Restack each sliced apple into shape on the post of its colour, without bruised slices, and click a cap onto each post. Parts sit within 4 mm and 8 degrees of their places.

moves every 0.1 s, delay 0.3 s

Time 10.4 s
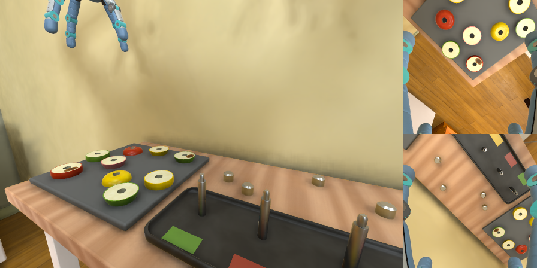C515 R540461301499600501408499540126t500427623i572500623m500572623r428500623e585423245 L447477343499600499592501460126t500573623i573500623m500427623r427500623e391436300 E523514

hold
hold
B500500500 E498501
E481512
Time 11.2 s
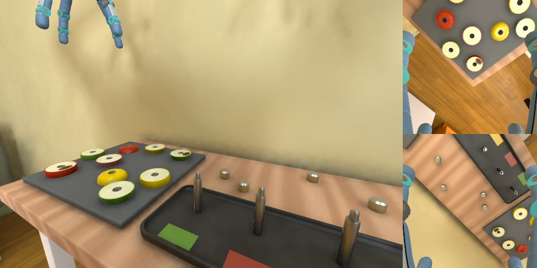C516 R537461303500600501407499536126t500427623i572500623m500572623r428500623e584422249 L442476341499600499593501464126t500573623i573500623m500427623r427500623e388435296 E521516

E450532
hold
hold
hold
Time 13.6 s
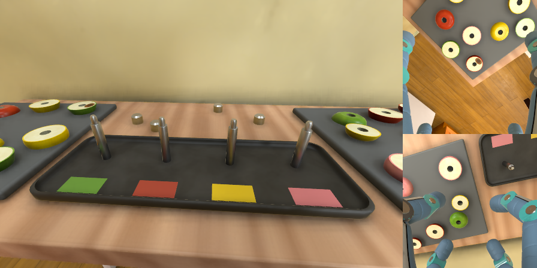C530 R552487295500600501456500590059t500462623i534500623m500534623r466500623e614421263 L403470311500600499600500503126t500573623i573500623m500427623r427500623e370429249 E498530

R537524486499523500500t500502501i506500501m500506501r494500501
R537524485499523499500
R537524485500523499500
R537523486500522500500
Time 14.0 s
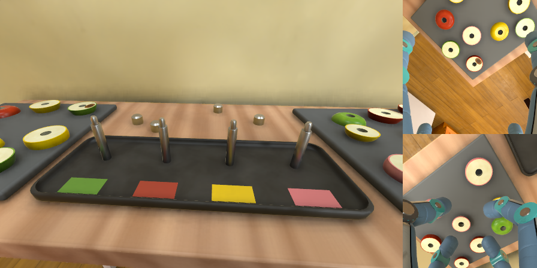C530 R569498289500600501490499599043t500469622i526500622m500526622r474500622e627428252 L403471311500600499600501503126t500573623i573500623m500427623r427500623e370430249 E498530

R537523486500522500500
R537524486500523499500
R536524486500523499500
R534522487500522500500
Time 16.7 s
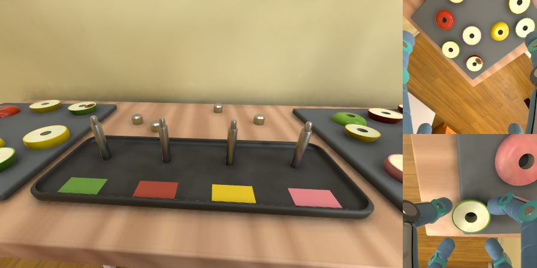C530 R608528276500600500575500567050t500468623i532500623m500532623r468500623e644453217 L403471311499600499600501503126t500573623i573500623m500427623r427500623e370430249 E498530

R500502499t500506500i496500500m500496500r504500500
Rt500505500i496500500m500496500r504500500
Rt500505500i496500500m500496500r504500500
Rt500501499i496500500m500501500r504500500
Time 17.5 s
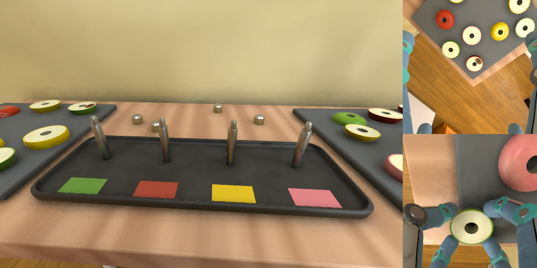C530 R608532276500600500575500567040t500475623i527500623m500529623r474500623e644452219 L403471311499600499600501503126t500573623i573500623m500427623r427500623e370430249 E498530

R470479508
R459483512r503500499
R453488514
R451490513500498500500
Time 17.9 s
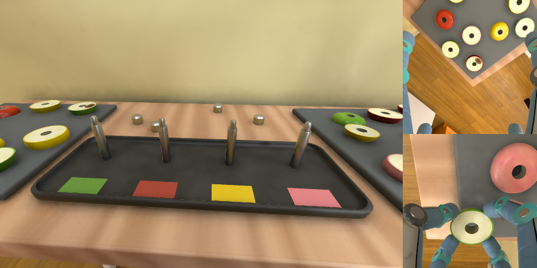C530 R605526277500600500575500567039t500476623i527500623m500528623r474500623e644452219 L403471311499600499600501503126t500573623i573500623m500427623r427500623e370430249 E498530

R450491512
R450491509500498500500
R450491505500498500500e466480548
R449490503500498500500e462480544
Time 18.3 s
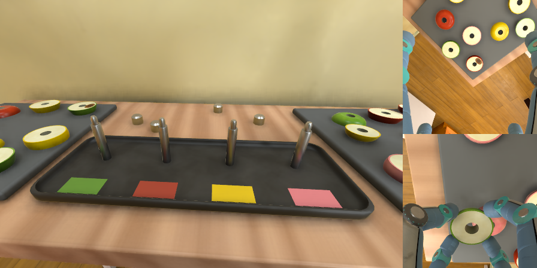C530 R582520284500600500573500568039t500476623i527500623m500528623r474500623e639443241 L403471311499600499600501503126t500573623i573500623m500427623r427500623e370430249 E498530

R449490502500498500500e459483541
R449491502500498501500e456485537
R449492502500498501500
R449494504500498500500
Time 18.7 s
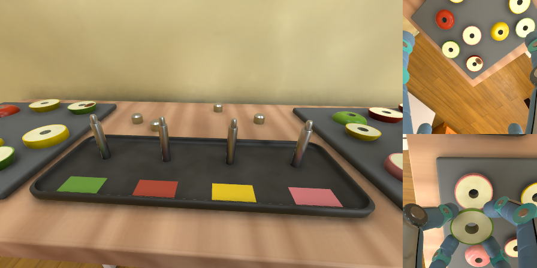C530 R563517286501600500572500570039t500476623i527500623m500528623r474500623e624434263 L403470311499600499600501503126t500573623i573500623m500427623r427500623e370429249 E498530

R449496506501498500500
R449497507501498500500
R449497508500498500500e450499519
R448498508500498501500e450501515
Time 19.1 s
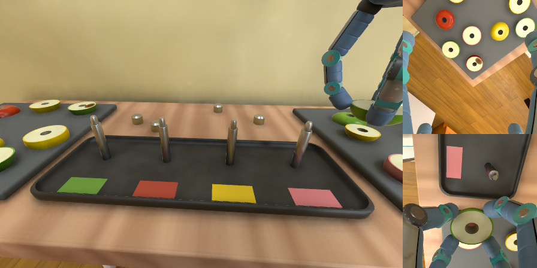C530 R537514288501600499569500572039t500476623i527500623m500528623r474500623e604429278 L403471311499600499600501503126t500573623i573500623m500427623r427500623e370429249 E498530

R448498508500497501500
R449498508
R449498508501498500500
R448498508501498500500
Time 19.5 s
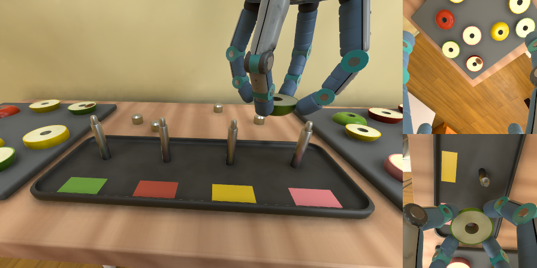C530 R514513292500600500567500574039t500476623i527500623m500528623r474500623e582428287 L403471311499600499600501503126t500573623i573500623m500427623r427500623e370429249 E498530

R449498508501498501500e454510500
R452498508500498501500e457510497
R456497507500497500500
R466498504
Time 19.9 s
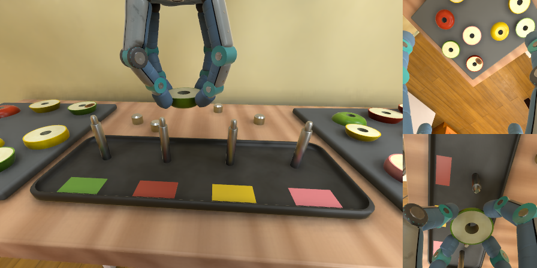C530 R494513295501600500565500576039t500476623i527500623m500528623r474500623e561433291 L403471311499600499600501503126t500573623i573500623m500427623r427500623e370429249 E498530

R478499503501499501500
R490499501
R497498500
hold
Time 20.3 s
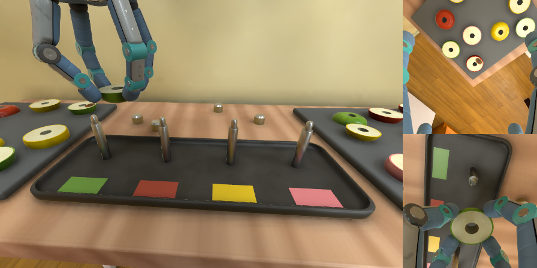C530 R474512298501600499562500578039t500476623i527500623m500528623r474500623e544438289 L403470311499600499600501503126t500573623i573500623m500427623r427500623e370429249 E498530

hold
hold
Re502505503
Re503511506
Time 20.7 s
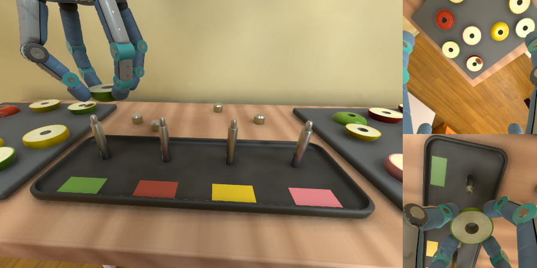C530 R472512299500600500562500579039t500476623i527500623m500528623r474500623e541439289 L403470311499600499600501503126t500573623i573500623m500427623r427500623e370429249 E498530

R500499499t500503499i495500498m501495499e503514507
R495500498e496513504
R489501497e490508499
R486503496
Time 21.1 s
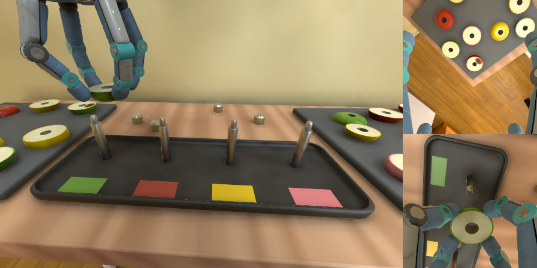C530 R472512299500600500562500579039t500476623i527500623m500528623r474500623e542441290 L403470311499600499600501503126t500573623i573500623m500427623r427500623e370429249 E498530

R487505497i496500499m501496499e488509498
R492507498e493515502
R497509498e497513503
R499511499m501496499e499509502
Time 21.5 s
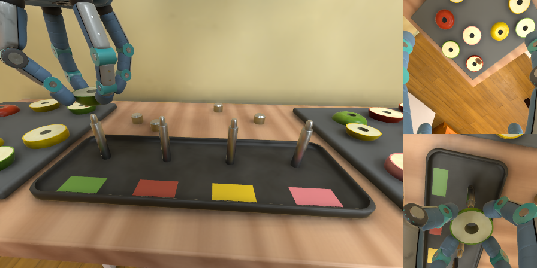C530 R468514298500600500562500579038t500476623i527500623m500528623r474500623e539445290 L403470311500600499600501503126t500573623i573500623m500427623r427500623e370429249 E498530

R500512499m501496499e499509502 Lt500497500i496500500m500503500r503500500
R500515499m501496499e499510502 L501500498500502500500t500488500i488500500m500512500r512500500
R500518499m501496499 L502501498500505500500t500488500i488500500m500512500r512500500
R501521499m501496499 L503504497501508500500t500490500i489500500m500511500r511500500
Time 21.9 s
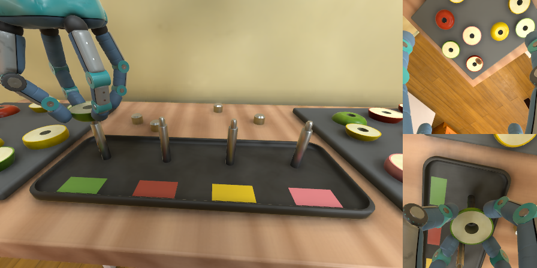C530 R466518298500600500562500578038t500476623i527500623m500528623r474500623e537450291 L403470311499600499600501503126t500573623i573500623m500427623r427500623e370429249 E498530

R501523499m501496499 L504506496501509500500t500493500i489500500m500511500r511500500
R500519498m501496499r502500499 L506508495500510500500t500495500i489500500m500511500r511500500
R500513499i497500499m501497499 L507510495500510500500t500495500i489500500m500511500r511500500
R500507500t500501500i499500500m500499500r501500500 L508512494500510500500t500495500i489500500m500511500r511500500
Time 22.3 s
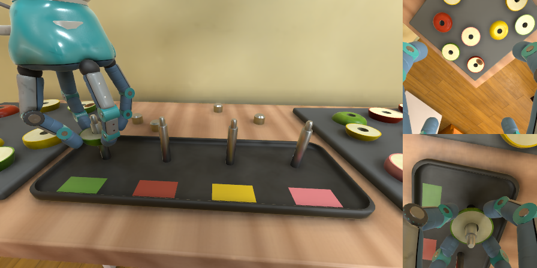C530 R466527298500600500562500578038t500476623i527500623m500528623r474500623e536455292 L404472310499600500600501494105t500559623i559500623m500441623r441500623e370430249 E498530

R500502500t500499500i501500500m500501500r499500500 L509514492500510500500t500493500i489500500m500511500r511500500
Rt500498500i502500500m500502500r498500500 L510515492500510500500t500492500i489500500m500511500r511500500
R500498499t500497500i503500500m500503500r497500500 L511516492500510500500t500491500i495500500m500505500r505500500
R500492499t500496500i504500500m500504500r496500500 L512517492500509500500t500491500i496500500m500505500r505500500
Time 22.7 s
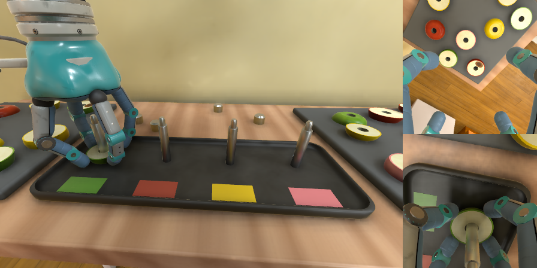C530 R466533298500600500562500578039t500476623i527500623m500528623r474500623e536459292 L407477308499600500598501479086t500553624i546500624m500454624r454500624e369431248 E498530

R500482499t500494500m500503500r496500500 L511517492500509500500t500491500
R501468500i502500500m500501500 L511516492500510499500t500499499i493500499m500507499r507500499
R505458500r498500500e508474498 L511517492500510499500t500497500i499500500m500501500r501500500
R520462501 L511517492500510500500t500497500
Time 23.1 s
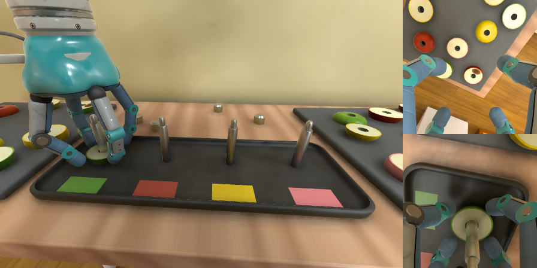C530 R466531297500600500562500578046t500472624i531500623m500531623r471500623e536458292 L412485305499600500594501465067t500542624i538500624m500462624r462500624e368433249 E498530

R537473502 L511517492500510500500i502500500m500498500r498500500e501500503
R549485503 L512517492500510500500
R553494503 L512516492500510500500
R554499502499501499500 L511517492500510500500
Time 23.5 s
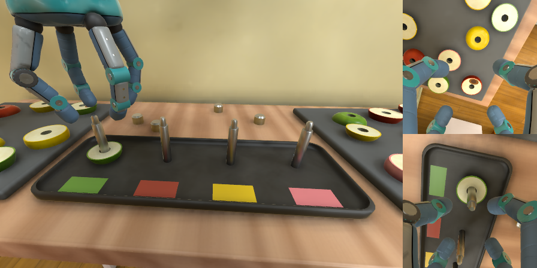C530 R472516298500600500562500578051t500468623i532500623m500532623r468500623e541449292 L416493302500600500587500450060t500538623i536500623m500464623r464500623e367435250 E498530

R554499503499502499500 L511517492500510500500
R554499503e551494497 L511517492500510500500
R554499502500501500500 L511516492501510500500
R554498502500502500500 L511517492501510500500
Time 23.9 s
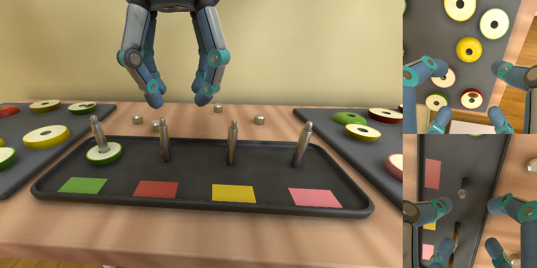C530 R495514299500600500563500578051t500468623i532500623m500532623r468500623e563444296 L421501299499600500578500438060t500536623i537500623m500463623r463500623e368436252 E498530

R554499503 L511517492500510499500
R554499504500501499500 L511517492500509499500
R553499503500502499500 L511516492500509500500
R553502502500502500500e546501476 L511516492500510500500e506502510
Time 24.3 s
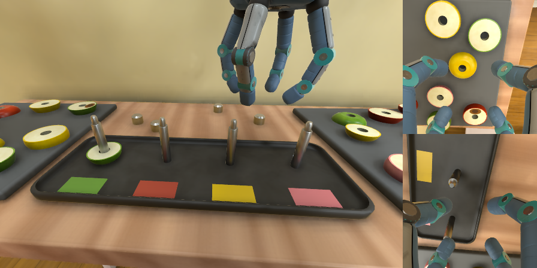C530 R516514301499600500564500577051t500468623i532500623m500532623r468500623e587442293 L425508296499600500569501428060t500536623i537500623m500463623r463500623e369438255 E498530

R553506503e543503473 L510515492500510500500
R552509503500501500500 L509513493500510500500
R552511503500502500500 L507511494500510500500
R552511503500502499500 L506509496500510500500
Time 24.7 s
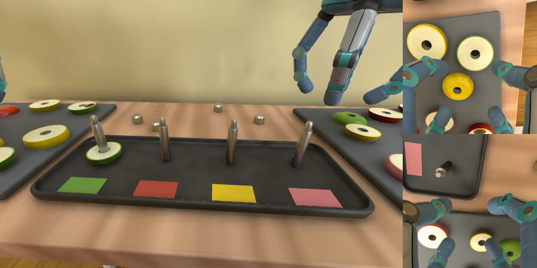C530 R543515302500600500566500575051t500468623i532500623m500532623r468500623e608443283 L431517293500600500556500417060t500536623i537500623m500463623r463500623e371439260 E498530

R552511503500502499500 L505507496500510500500
R549511503 L504505497500508500500
R546510503500501500500 L503503497500506500500
R536507502500502500500 L501501498500504500500
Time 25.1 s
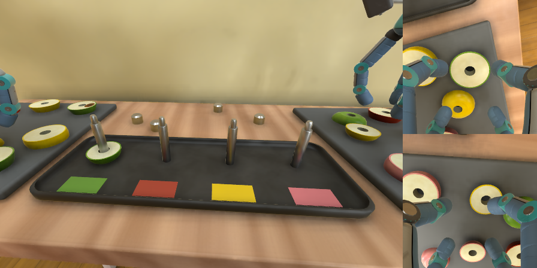C530 R566520304500600500568500573051t500468623i532500623m500532623r468500623e625447270 L434522291500600500543500410060t500536623i537500623m500463623r463500623e373441263 E498530

R523505501 L500499499
R511502501
hold
hold
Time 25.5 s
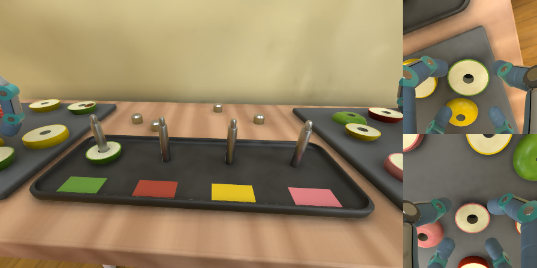C530 R584524305500600500570500572051t500468623i532500623m500532623r468500623e634449258 L435524290500600500535500406060t500536623i537500623m500463623r463500623e373442265 E498530

R500498499
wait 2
L500498499
hold
L500498499
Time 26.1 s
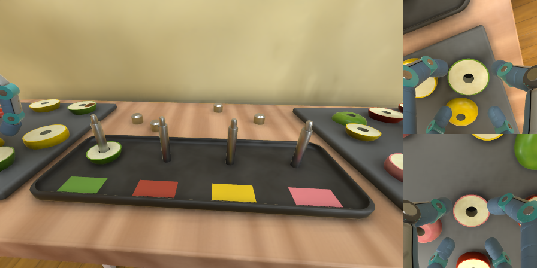C530 R586525305500600500570500572051t500468623i532500623m500532623r468500623e635450256 L435524290500600500535500406060t500536623i537500623m500463623r463500623e373442265 E498530

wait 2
R499504500e498498503
R498510500
R499513500
R500513499t500505500i496500500m500495500r504500500
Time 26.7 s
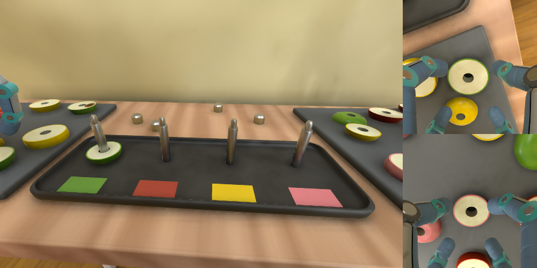C530 R586525305500600500570500572051t500468623i532500623m500532623r468500623e635450256 L435523290500600500535500406060t500536623i537500623m500463623r463500623e373442265 E498530

R500508499t500506500i495500500
R500503500t500506500i495500500m500495500r504500500
Rt500506500i495500500m500494500r504500500
R500500499t500506500i495500500m500494500r504500500
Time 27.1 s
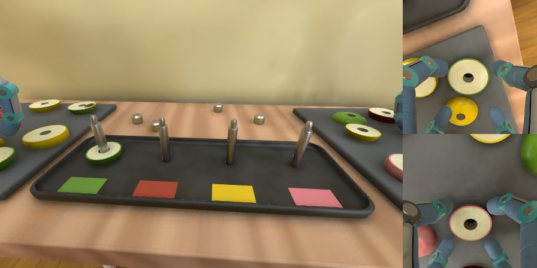C530 R586531306500600500570500572047t500470624i530500623m500530623r470500623e634451258 L435523290500600500535500406060t500536623i537500623m500463623r463500623e373442265 E498530

Rt500501499i499500500m500499499r504500500
R500498499t500503498i497500499m500496498r502500499
R500492499t500505498i495500498m500493498r503500499
R498484499
R486478496m500494499
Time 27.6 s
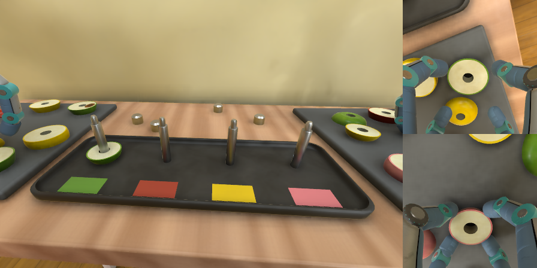C530 R586531306500600500570500572039t500475624i527500624m500527624r474500623e634451259 L435523290500600500535500406060t500536623i537500623m500463623r463500623e373442265 E498530

R472476492t500504499i496500499
R461479490500502500500
R455484488500505500500
R452486487500507500500e476489527
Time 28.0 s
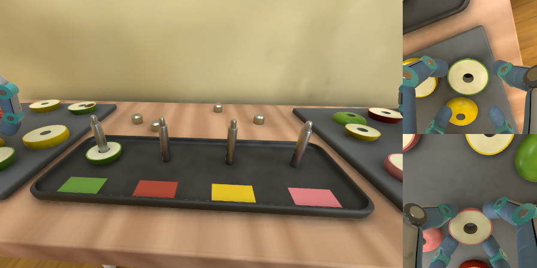C530 R581525305500600500570500571038t500475623i526500623m500527624r474500623e634450259 L435523290500600500535500406060t500536623i537500623m500463623r463500623e373442265 E498530

R452486487500508500500
R452486487500509500500
R453487487500509500500
R455490487500509500500
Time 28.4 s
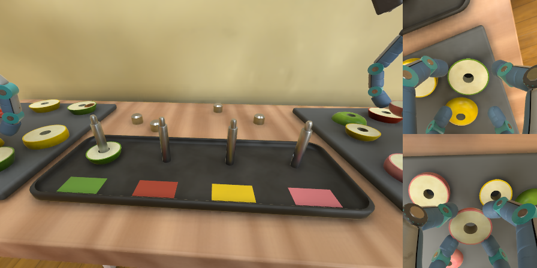C530 R561518300500600500575500566038t500475624i526500623m500527624r474500623e626446268 L435523290500600500535500406060t500536623i537500623m500463623r463500623e373442265 E498530

R458492489500509500500
R469494491500507500500e471492515
R480496494500505500500e482492508
R490497497500503501500
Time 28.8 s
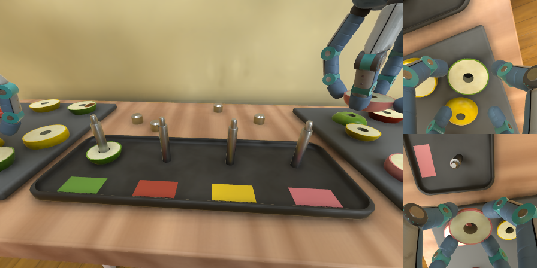C530 R541513294500600500583500555038t500475624i526500623m500527624r474500623e612442280 L435523290500600500535500406060t500536623i537500623m500463623r463500623e373442265 E498530

hold
hold
R501499499500500500500
R500499499 L500500499
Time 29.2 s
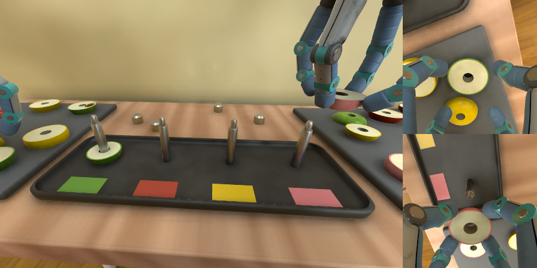C530 R533512293500600500587500550038t500475624i526500623m500527624r474500623e603439285 L435523290500600500535500406060t500536623i537500623m500463623r463500623e373442265 E498530

R496500500 L499506501
R492501501 L498513502
R491504502 L498518501
R491506502 L499519500t500495500i496500500m500504500r504500500
R495508501 L500512499t500494500i495500500m500505500r505500500
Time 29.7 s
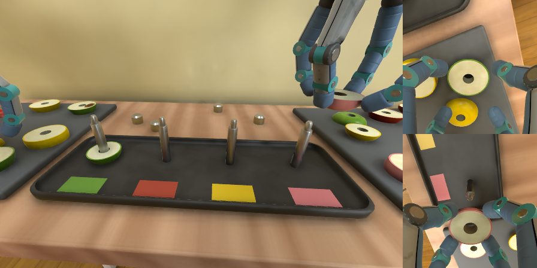C530 R532512293500600500587500549038t500475624i526500623m500527624r474500623e602439285 L435525290500600500535500406060t500536623i537500623m500463623r463500623e373443265 E498530

R498510499 L500505499t500494500i495500500m500505500r505500500
R500511499 L500501499t500494500i495500500m500505500r505500500
R500512499 Lt500494500i495500500m500505500r505500500
R500515499 Lt500499500i495500500m500501500r505500500
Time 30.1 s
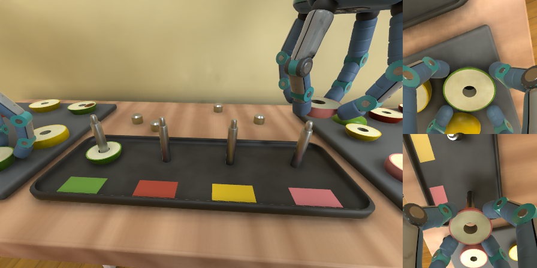C530 R529515294500600500587500549038t500475624i526500623m500527624r474500623e598441288 L434532290500600499535500407054t500533623i534500623m500466623r466500623e374447268 E498530

R500519499 Lt500498499i498500499m500503499r502500499
R500521499 L500496500t500496498i495500498m500505498r504500498
R500522499 L500493500r504500499e500494498
R500518499 L500489499m500505499e499492496
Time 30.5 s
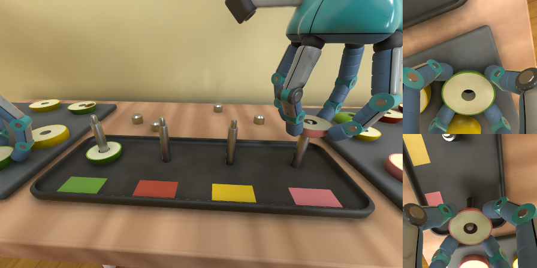C530 R529521294500600500587500549038t500475624i526500623m500527624r474500623e597444290 L434533290500600500535500406047t500529624i531500624m500468624r470500623e374447268 E498530

R500512499t500503499i497500499m500495498 L501486499i496500499e499492496
R500506499t500501500i499500500m500498500r501500500 L505483500
R501503499t500499500i501500500m500501500r499500500 L511481501
Rt500498500i502500500m500502500r498500500 L516481503500496500500
